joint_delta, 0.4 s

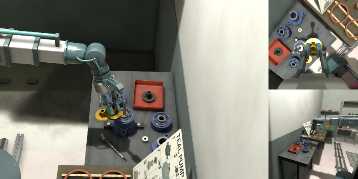R joints 1 86 71 71 -18 -69 -131, 715 -72 164, 28 -29 -91, -72 -70 0, 19. Torso joints 706. Base. Camera 745 -977 1252, 3 68 -73, 100 0 4

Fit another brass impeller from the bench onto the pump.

R445512520520488473546481
